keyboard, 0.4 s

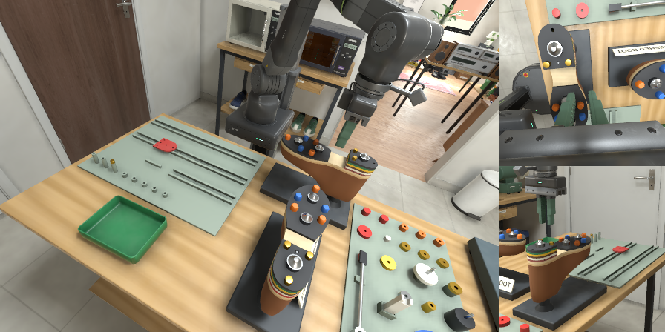R 274 281 452, -1 100 0, -43 -1 -90, 20. Base. Camera 541, 10 66 74, 99 -15 0

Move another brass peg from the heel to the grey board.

> d48 f17 s5
